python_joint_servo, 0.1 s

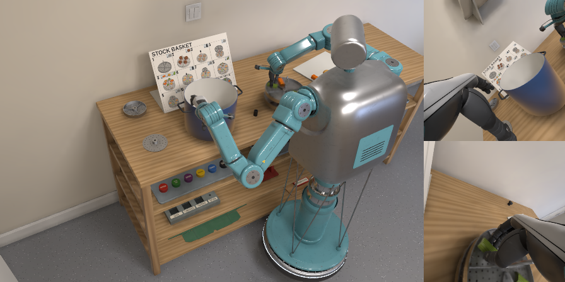R joints 102 -2 -108 86 71 -99 137, 497 -11 932, -1 0 -100, 66 -76 -1, 17, tips 16 28 124, 21 61 125, 4 60 125. L joints -12 44 81 122 90 -97 -18, 292 520 1092, 34 -6 -94, -92 16 -34, 96, tips 15 12 123, 21 -106 124, 4 -106 125. Torso joints 297. Base. Camera -748 1096 2128, 61 -37 -70, -50 -87 3
right.servo_j([1.784, -0.026, -1.887, 1.496, 1.234, -1.726, 2.384])
right.gripper.move(0.017)
right.move_thumb(0.016, 0.028, 0.124)
right.move_index(0.021, 0.061, 0.125)
right.move_middle(0.004, 0.060, 0.125)
left.servo_j([-0.215, 0.768, 1.407, 2.126, 1.573, -1.692, -0.319])
left.gripper.move(0.096)
left.move_thumb(0.015, 0.012, 0.123)
left.move_index(0.021, -0.106, 0.124)
left.move_middle(0.004, -0.106, 0.125)
torso.move(0.297)
base.move(0.000, 0.000, 0.000)

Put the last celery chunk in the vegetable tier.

right.servo_j([1.740, -0.024, -1.876, 1.487, 1.189, -1.735, 2.384])
right.gripper.move(0.003)
right.move_thumb(0.016, 0.039, 0.122)
right.move_index(0.021, 0.054, 0.123)
right.move_middle(0.004, 0.056, 0.124)
